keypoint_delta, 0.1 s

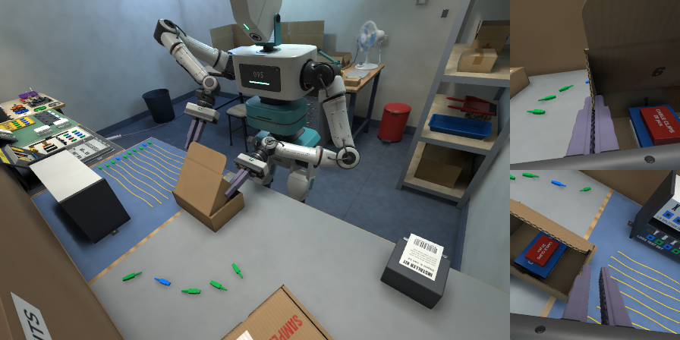R -307 458 787, -41 71 -57, -90 -20 39, 14. L -158 549 602, -62 22 -75, -77 -2 63, 2. Base. Camera 660, -6 60 79, 99 11 0

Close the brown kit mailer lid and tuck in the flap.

R480462493554531512476498506 L500501500503502497496502503 B500500500
